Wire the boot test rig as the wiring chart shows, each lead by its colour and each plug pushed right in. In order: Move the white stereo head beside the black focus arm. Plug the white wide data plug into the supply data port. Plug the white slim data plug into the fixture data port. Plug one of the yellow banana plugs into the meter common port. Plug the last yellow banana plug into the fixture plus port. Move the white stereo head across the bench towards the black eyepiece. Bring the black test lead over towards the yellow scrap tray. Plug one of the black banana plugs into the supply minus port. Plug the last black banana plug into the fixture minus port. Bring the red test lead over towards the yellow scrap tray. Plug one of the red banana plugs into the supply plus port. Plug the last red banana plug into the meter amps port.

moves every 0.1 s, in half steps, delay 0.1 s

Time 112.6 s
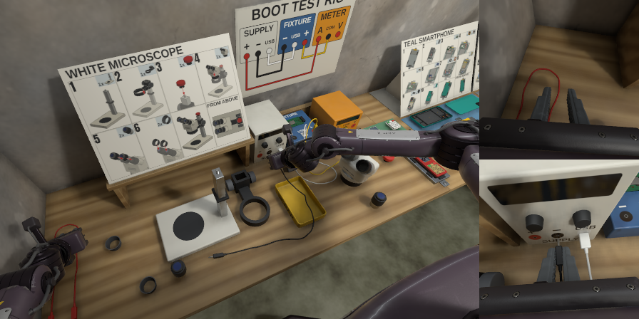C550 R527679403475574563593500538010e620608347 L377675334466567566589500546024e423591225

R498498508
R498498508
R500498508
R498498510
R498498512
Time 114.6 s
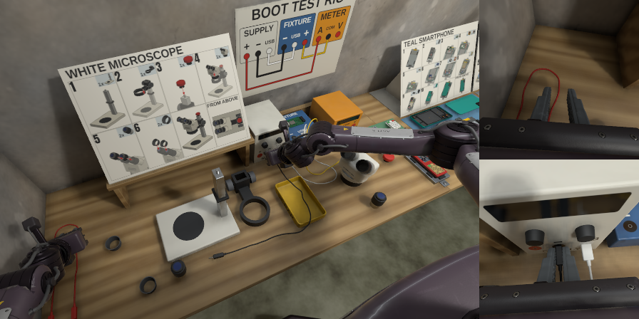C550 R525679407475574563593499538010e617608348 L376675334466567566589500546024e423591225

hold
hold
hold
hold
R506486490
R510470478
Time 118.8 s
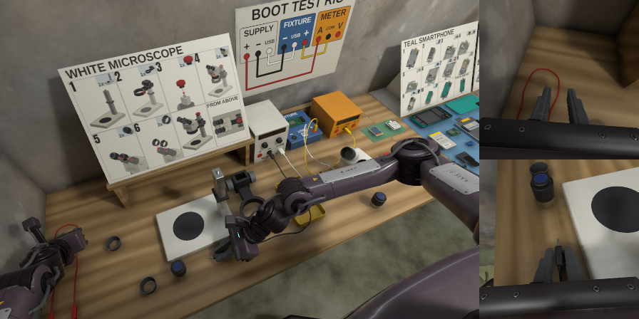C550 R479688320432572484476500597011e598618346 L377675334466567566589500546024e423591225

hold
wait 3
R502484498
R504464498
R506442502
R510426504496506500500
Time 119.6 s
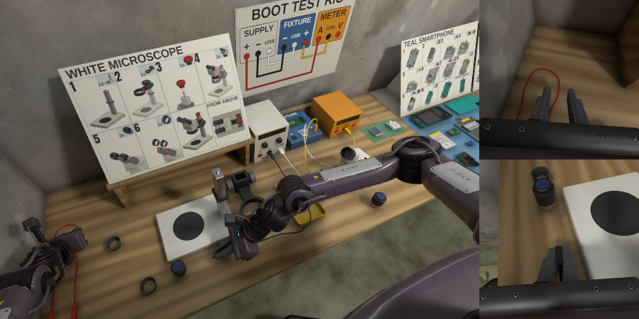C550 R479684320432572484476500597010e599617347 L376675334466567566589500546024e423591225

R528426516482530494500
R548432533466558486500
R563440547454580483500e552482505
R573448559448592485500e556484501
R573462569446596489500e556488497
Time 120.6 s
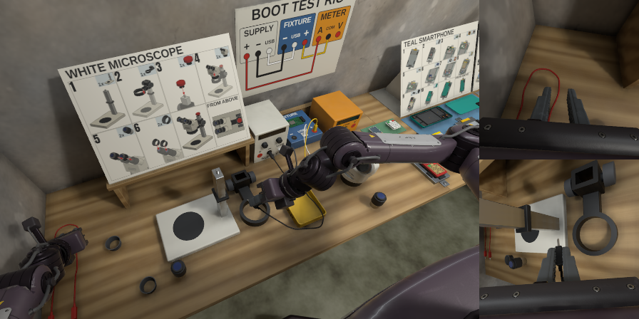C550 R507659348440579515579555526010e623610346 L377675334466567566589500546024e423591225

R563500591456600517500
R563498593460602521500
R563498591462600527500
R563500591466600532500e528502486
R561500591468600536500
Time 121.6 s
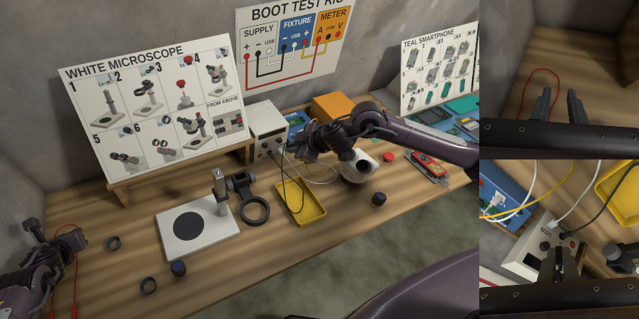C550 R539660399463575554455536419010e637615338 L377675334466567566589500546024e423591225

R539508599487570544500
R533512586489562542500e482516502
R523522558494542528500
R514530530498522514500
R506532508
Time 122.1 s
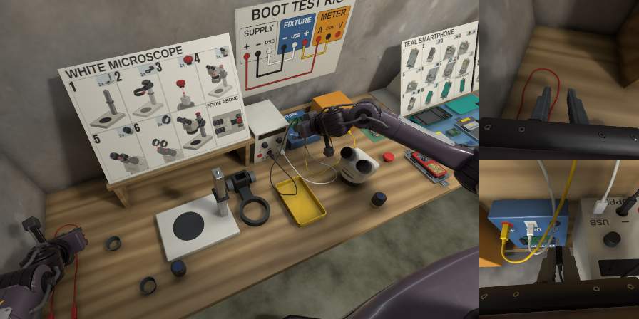C550 R549664424472571565409502459010e634619337 L377675334466567566589500546024e423591225

R502528500
R500518498
hold
hold
R502498498
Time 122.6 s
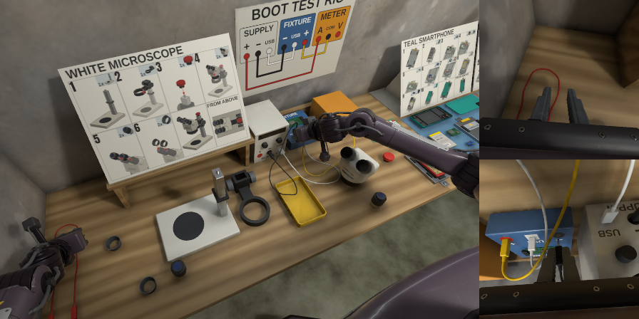C550 R549670425473570566407500462010e634621336 L377675334466567566589500546024e423591225

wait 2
R502500500
R502502502502500502500
R502506500
R502508498
R502508498
R502510498
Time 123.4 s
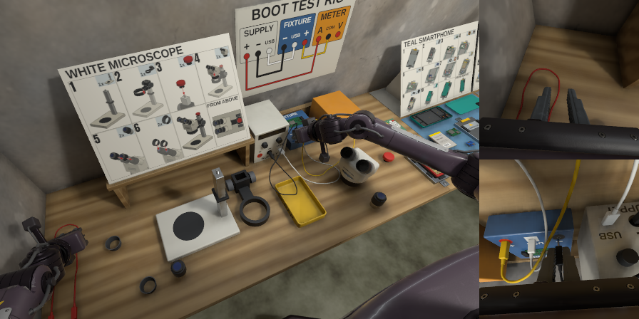C550 R549671425473569567408500462010e634622336 L377675334466567566589500546024e423591225

R502510500
R504510498
R504510498
R504514498
R504516498
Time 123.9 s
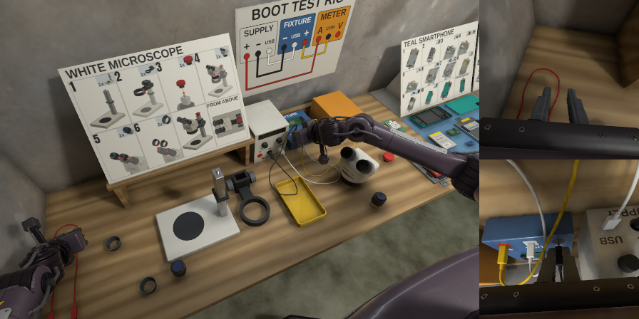C550 R549673425472569567408500462010e634623336 L377675334466567566589500546024e423591225

R504516498
R504518498
R504520498
hold
R504514498
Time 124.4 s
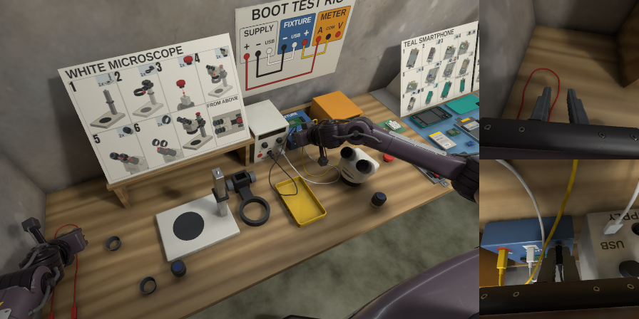C550 R549675425472568568407500462010e634623335 L377675334466567566589500546024e423591225

hold
hold
R504504498
R504498498
R504496498
hold
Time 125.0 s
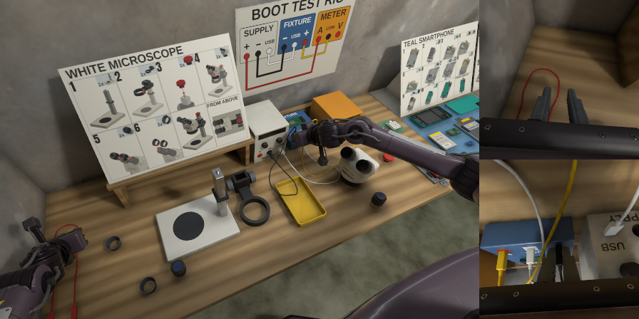C550 R549675425472569567408500462010e634623335 L376675334466567566589500546024e423591225

hold
hold
R504496498500500500515
hold
hold
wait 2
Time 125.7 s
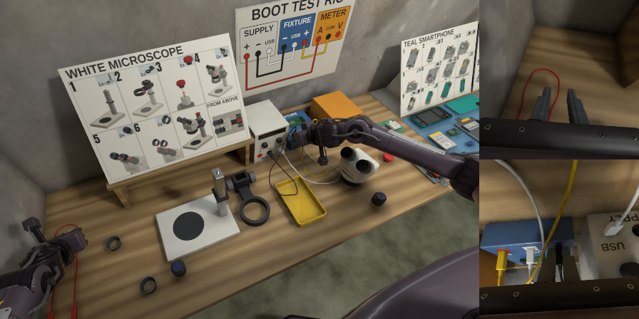C550 R549675426472569567408500462017e634623335 L376675334466567566589500546024e423591225

hold
hold
hold
hold
R504486492 L504506488500502500495
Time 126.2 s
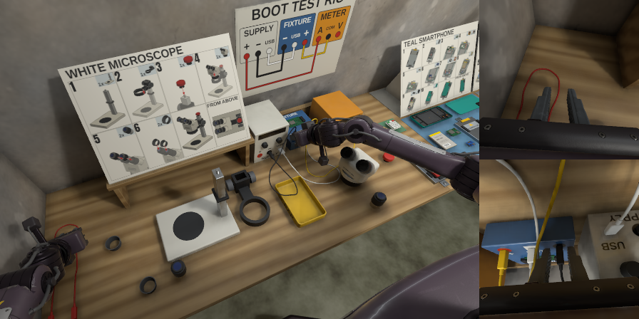C550 R549675425472569567408500462025e634623335 L377675334466567566589500546024e423591225

R508472486 L504516480500504500500
R512454476 L498530484502504500500
R514440468e520480500 L496538496502504500505
R516434466 L496536506
R516434466500496498503 L496528510
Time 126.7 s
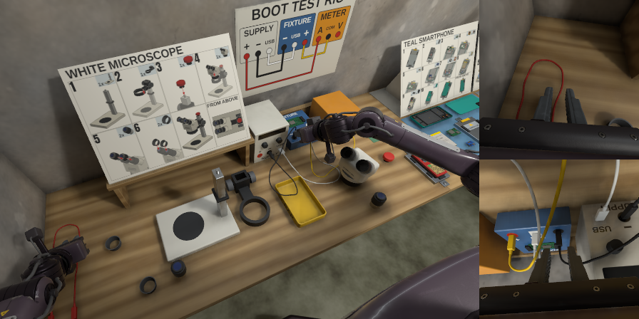C550 R551664420472569567408500462025e638620335 L376682332469567567590499543019e423592226

R512442468506474482500 L498522508
R506450472516446466504 L500516504500500500481
R502454474525426456500 L502508500
R502456474531414450500
R502460472535412450500
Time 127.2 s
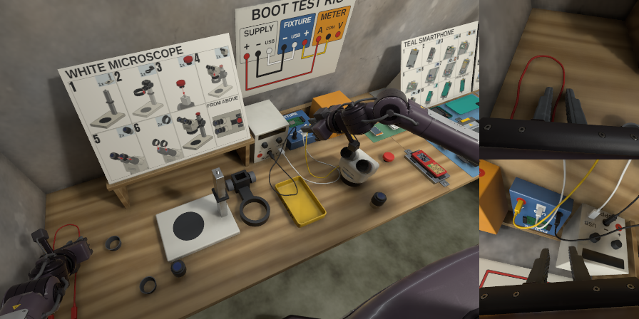C550 R553650412463569562436530429029e645612333 L375688333469567568591499542019e422594231

R504462468539410453500 L502498498
R506466464543410455500
R511468460545410457500
R513472458547410461500
R513474456550410465500e528470476
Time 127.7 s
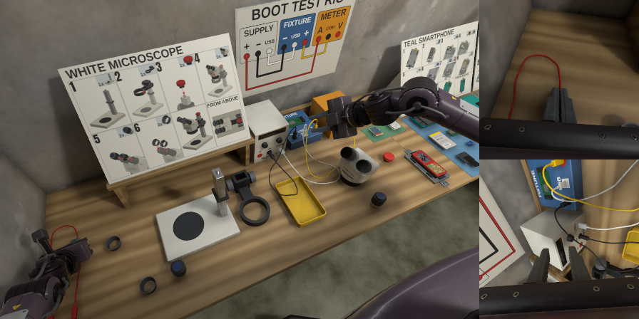C550 R554640402445568549526569433029e654603329 L375687333469567568591499542001e422594231

R515476450552412469500e530466472
R517480446554412471500e528474470 L502496498
R519484442558412477500 L502488498
R521486442560414481500 L502474500
R521488438562414487500 L504448498
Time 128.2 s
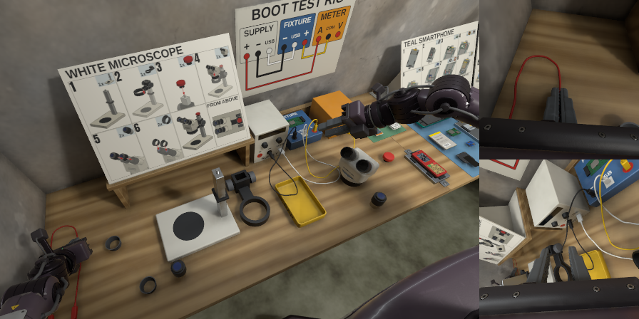C550 R558635388430565530570569516029e663595319 L375686333469567567591499542001e422594231

R521488434564414491500 L504426496502500502500
R521488432568418497500 L510408492506500504500
R521488432570420505500 L516400488510500504500
R521490436566428509500 L518406488510500504500
R519492442560438509500 L516420490508500504500
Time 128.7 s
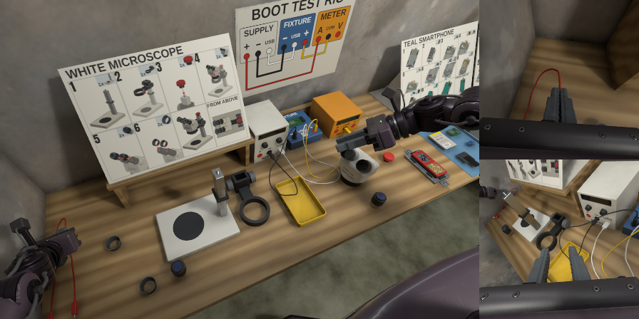C550 R563632371417555508528528592029e671587307 L377664331467563571590499543001e424590218

R513494458544454509500 L510444494506500504500
R508496476526472506500 L506468496504500502500
R504498488512488504500 L504484498
hold
L502498498
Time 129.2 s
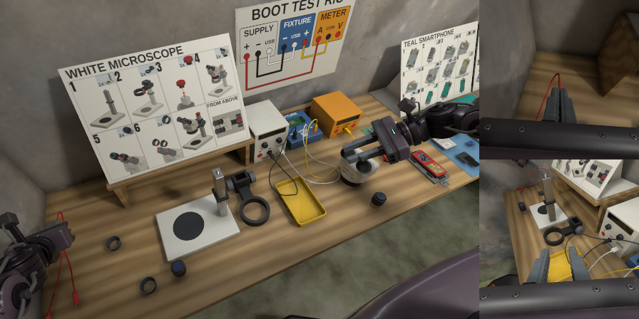C550 R566631363413550499498500600029e673583301 L380653330466559573590500543001e426590210

R500500498500500500500
hold
hold
hold
L500500498
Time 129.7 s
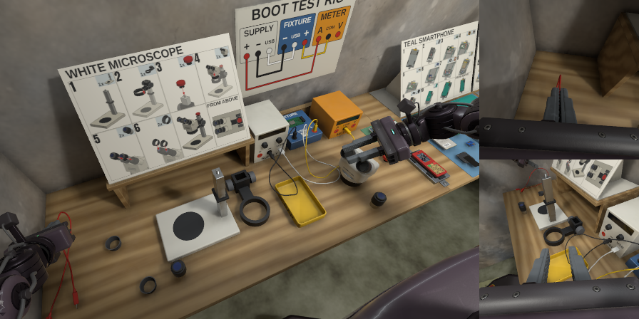C550 R565631363413550499498500600029e673583301 L380653330466559573590500543001e426590210

hold
hold
hold
hold
hold
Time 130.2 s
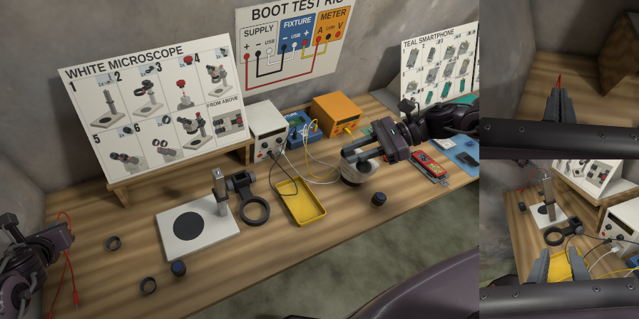C550 R565631363413550499498500600029e673583301 L379654330466559573590500543001e426590210

L504486498502502500500
L506472496504504502500
L510450494506506502500
L514430490508508502500
L518406488510512504500e518510464
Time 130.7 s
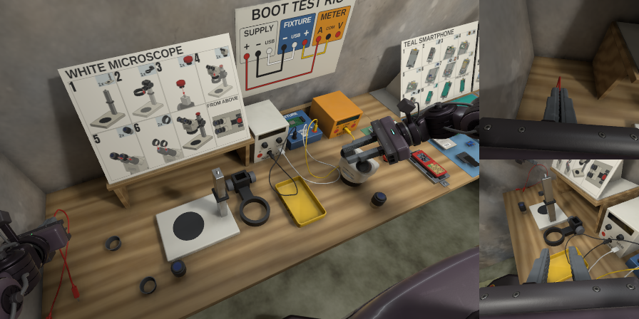C550 R565631363413550499498500600029e673583301 L381646329468556576592499540001e427590207

R502500498 L522388488514514504500e518514464
L526378488514514504500e516512470
L528376488514516506500e514510476
L532378488514520506500e510510484
L538380488514524502500e504508494
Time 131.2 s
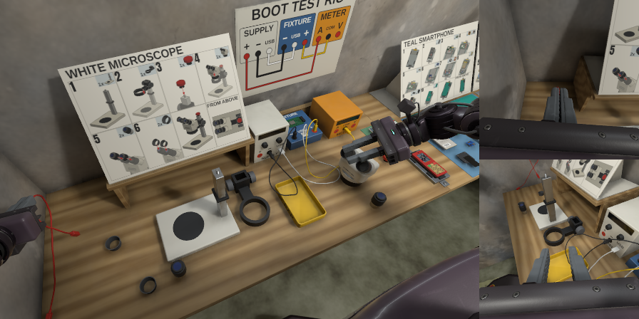C550 R566631363413550499498500600029e673583301 L387615326476544586596500527001e432593198

L548382491514534500500
L556384491514544500500
L562384491514548498500
L568388491514548498500
L576400489516548498500
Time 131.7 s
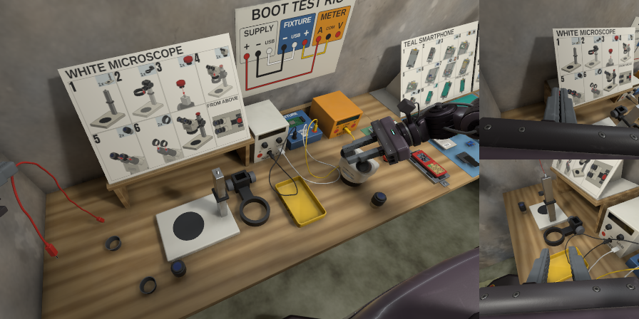C550 R565631363413550499498500600029e673583301 L401583323510532594600498490001e432593198

L584416485516548498500
L594436483510548498500
L600456481504546498500
L608474481504546500500
L614488479504546498500
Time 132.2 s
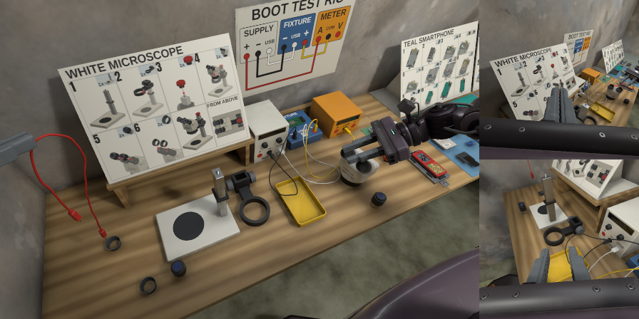C550 R565631363413550499498500600029e673583301 L426565319549523584586500449001e429590204

L610494479502544498500
L602496479502540498500
L590498485502534498500
L576502487500526498500
L570502491500520500500
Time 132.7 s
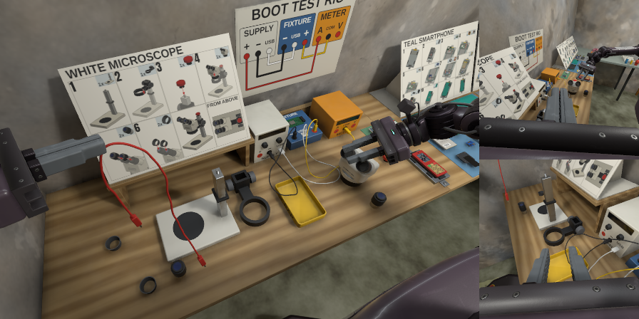C550 R566631363413550499498500600029e673583301 L453564314576521561563500422000e428589205

L566502493500518502500
L558506495500518502500
L550508495500516500500
L544514497498512500500
L540518499498510502500
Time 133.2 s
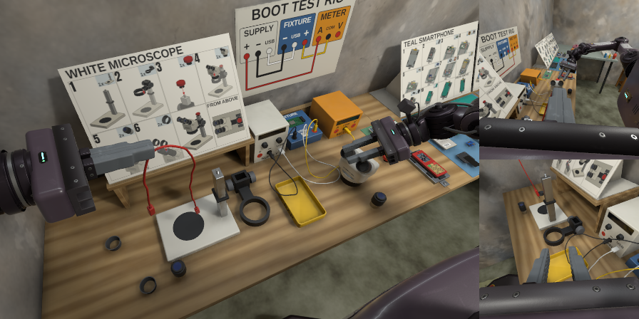C550 R566631363413550499498500600029e673583301 L468566313585522548549500413000e428589206

L532518498500508502500
L522516498500506502500
L510508498
hold
L500500498
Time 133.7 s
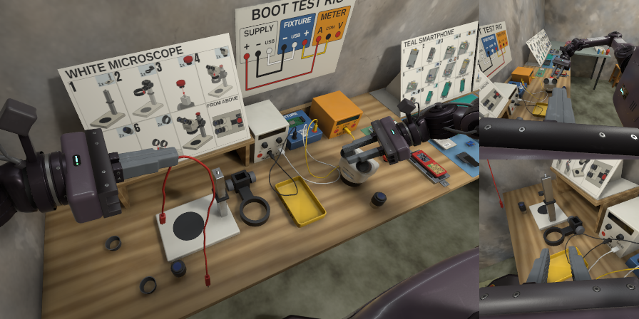C550 R566631363413550499498500600029e673583301 L475570313587524543544500410000e427588207

hold
hold
hold
hold
hold
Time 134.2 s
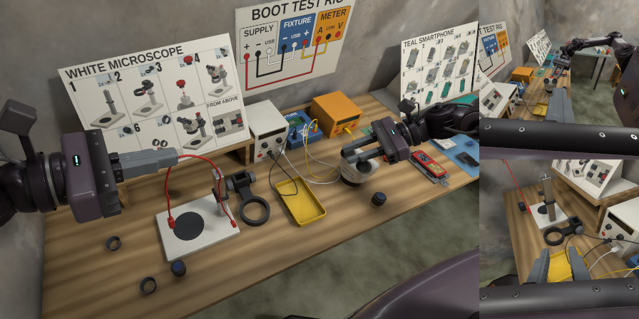C550 R566631363413550499498500600029e673583301 L474570313587524543544500410000e427588207

hold
hold
L502500498
L502510498
L502524498500500502500
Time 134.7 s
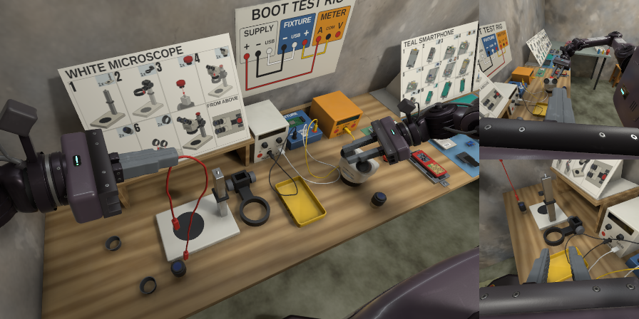C550 R566631363413550499498500600029e673583301 L475570313587524543544500410000e427588207

L502542498498500504500
L502556498498500504500
L506564498498500506500
L510568500498500506500
L522570506496500508500
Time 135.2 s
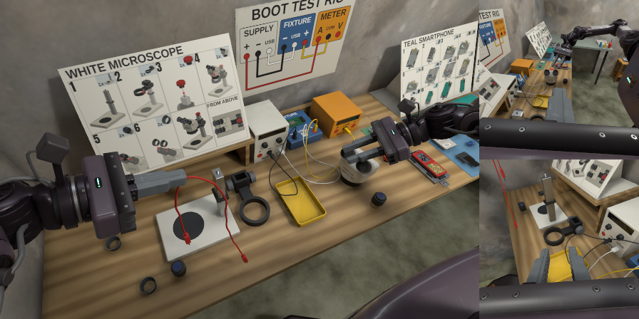C550 R566631363413550499498500600029e673583301 L475585313586528543544500410000e428589205

L536572510494502510500
L544574511494502510500
L546574511496502510500
L544572505496502512500
L538574494494502514500
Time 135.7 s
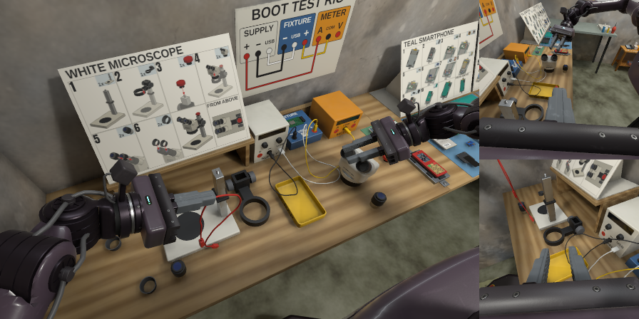C550 R566631363413550499498500600029e673583301 L486605316584537540543500410000e427588207

L530576482494502514500
L524578474494502514500
L522580470492502516500
L522578472492504516500
L532572488494504512500
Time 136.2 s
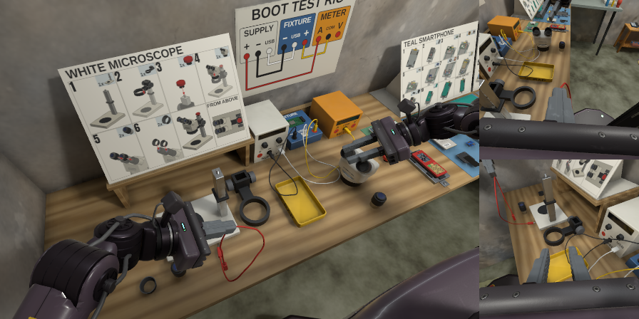C550 R566631363413550499498500600029e673583301 L493627311579551535541500409000e427589209

L544568507496502510500
L552562519498502508500
L554560523498502506500e483504572
L554560525498500506500e485502580
L554558525498500506500
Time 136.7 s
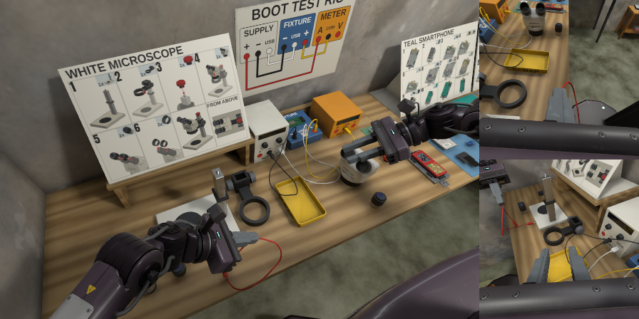C550 R566631363413550499498500600029e673583301 L506645315575558531538500407000e423590222

L556558525498500506500
L554560525498500506500
L554560525498500506500
L552560525498500506500
L548556525500502506500
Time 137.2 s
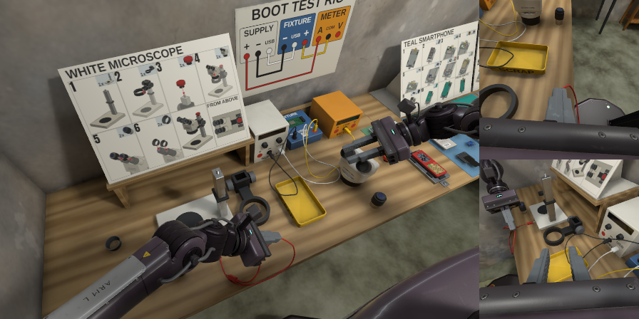C550 R566631363413550499498500600029e673583301 L522662322572563528537499407000e423594246

L544556523500502506500
L538552518498500506500
L530550516498498506500
L526550514498498508500
L524548512498500508500e525516548
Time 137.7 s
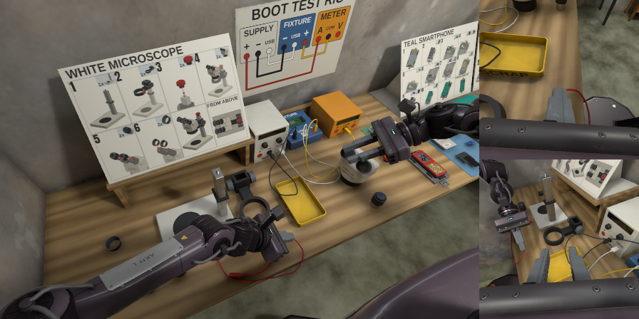C550 R566631363413550499498500600029e673583301 L532678328569568527536500407000e429603264

L518538510
L510524506500500502500
L504510500
hold
hold
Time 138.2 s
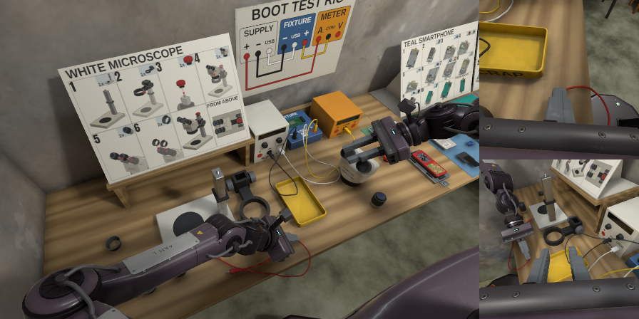C550 R566631363413550499498500600029e673583301 L536685330566570526536500407000e433606272

hold
hold
L498500498
L498500498500500500526
hold
L500498498
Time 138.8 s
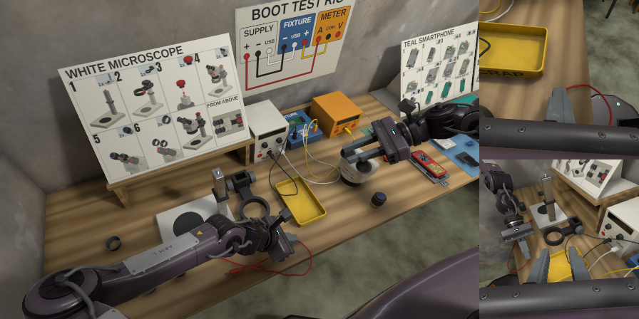C550 R566631363413550499498500600029e673583301 L536685330566570526536500407000e433606272

hold
hold
hold
L494490496
L486476492
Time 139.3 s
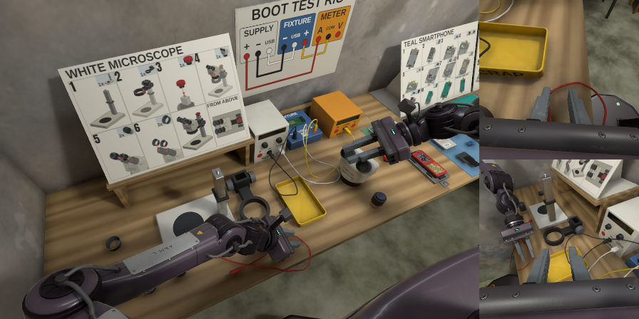C550 R566631363413550499498500600029e673583301 L536685330566570526536500407026e434606272

L474458490
L458440485500498500500
L438430487500492500500
L416426493502484498500
L398424497502478496500
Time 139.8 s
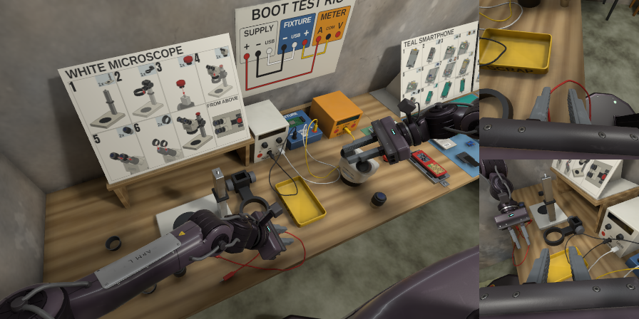C550 R566631363413549498498500600029e673583301 L527673328566570528539500408026e427599262

L388424499502476494500
R494492492502498498500 L384426498504476494500
R484482486 L382428498504474494500
R464480472502496496500 L380434498504472494505
R445486453502492492500 L374442496502470496500
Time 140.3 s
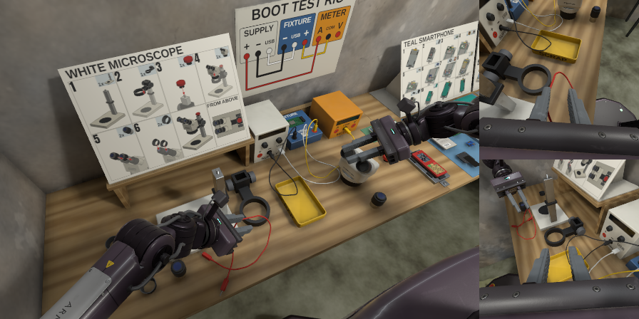C550 R564629361413550498497499600029e673583301 L497652328560566544559501419026e422590230

R427494439502488488500 L368452492502464498507
R419498435502488488500 L364460490502460498500
R415500431502488488500 L362468486502458498500
R415502431502488488500 L360472486504456498500e527508438
R417502431502488490500 L366474484506458498500e527514448
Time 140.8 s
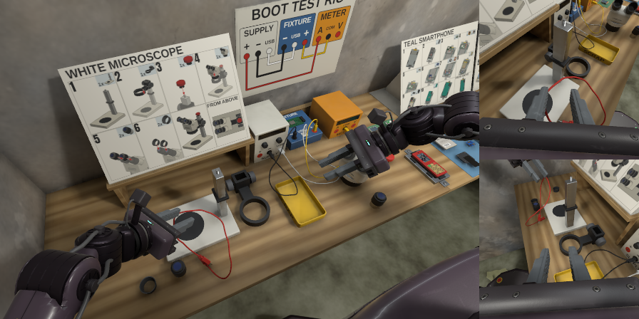C550 R544628346419559491487498599029e666592315 L460640326543563564583500444033e428589205

R417500431504488490500 L372474484506460498500
R417502429504486488500e399528591 L396480487506466498504
R417502429502486488500 L430488491504478498500
R417500431500488490500 L462492496502488500500
R419502431500488490500 L486494498
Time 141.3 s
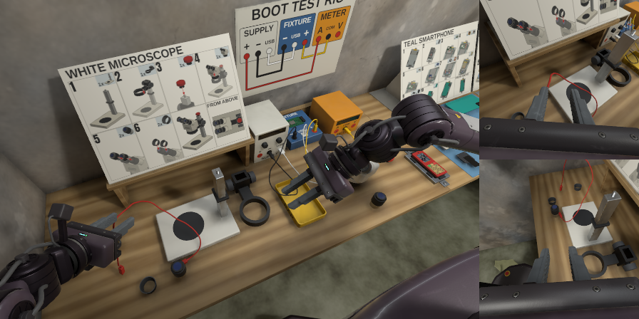C550 R520629328428567483475498597029e642602339 L429634323521559578597500474033e434591195

R429514437502488492500 L500496498500498500497
R443532449502490494500
R462558466500492496500
R482586482500496498500
R496602492
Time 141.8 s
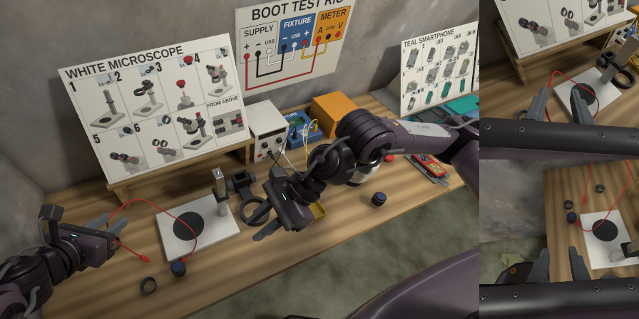C550 R502637313435573476465500594029e615606349 L427634323519559579597499477034e434591195

R498606494500500500500
R498606494500498500500
R498604494
R498588496
R500560498500500500500
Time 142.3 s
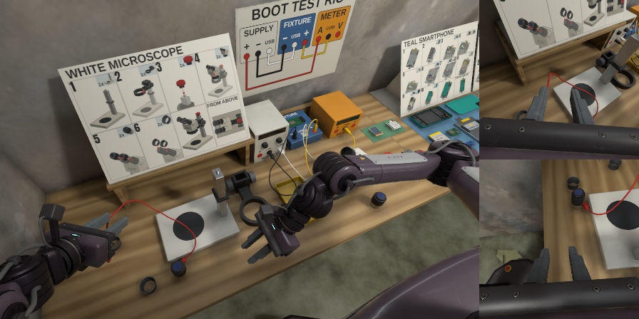C550 R500666311436573475464500593029e617620343 L427634323519559578597499476034e434591195

R502532498
hold
hold
R502498500
hold
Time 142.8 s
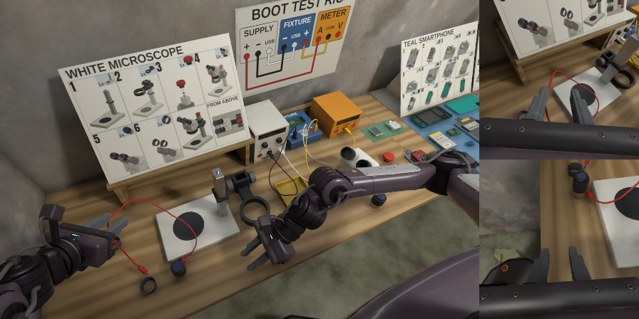C550 R500674311436573475464500593029e618624341 L427634323519559578597499476034e434591195

hold
hold
hold
hold
hold
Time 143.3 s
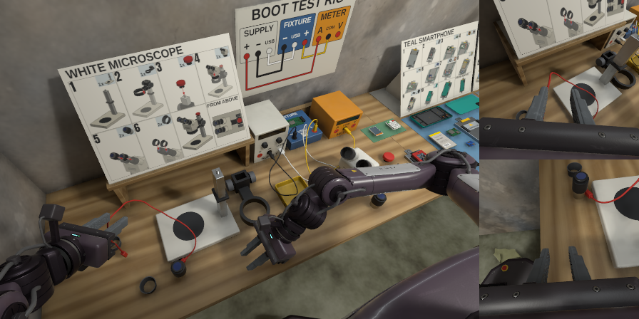C550 R500674311436573475464500593029e617624341 L427634323519559578597499476034e434591195

hold
hold
hold
hold
hold
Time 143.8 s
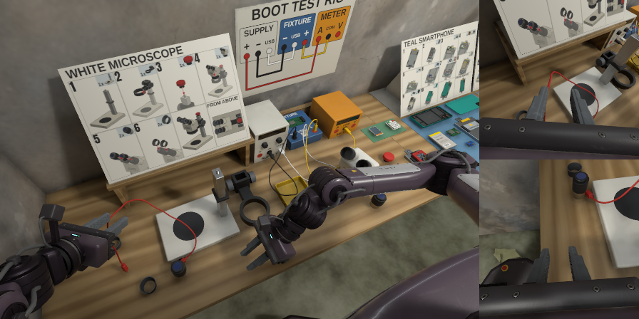C550 R499674311436573475464500593029e617624341 L427634323519559578597499476034e434591195

hold
hold
hold
hold
hold
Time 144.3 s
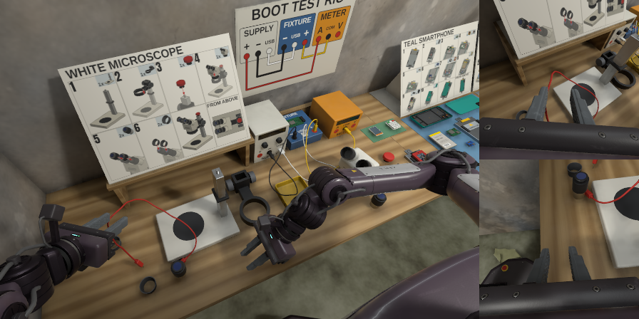C550 R500674311436573475464500593029e617624341 L427634323519559578597499476034e434591195

hold
hold
hold
hold
hold
